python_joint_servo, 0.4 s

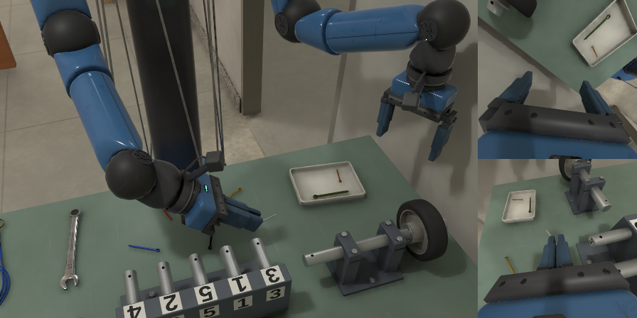R joints -19 27 56 55 -68 88, 569 127 56, 4 82 -58, 99 3 11, 6. L joints 29 18 98 1 -114 98, 480 434 117, 3 0 -100, -80 -60 -2, 94. Torso joints 708. Camera 1066 30 661, -73 11 -68, 16 99 -1
right.servo_j([-0.323, 0.464, 0.972, 0.961, -1.188, 1.543])
right.gripper.move(0.006)
left.servo_j([0.511, 0.311, 1.703, 0.023, -1.986, 1.719])
left.gripper.move(0.094)
torso.move(0.708)

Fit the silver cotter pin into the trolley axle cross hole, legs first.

right.servo_j([-0.436, 0.426, 1.312, 0.556, -1.173, 1.591])
right.gripper.move(0.000)
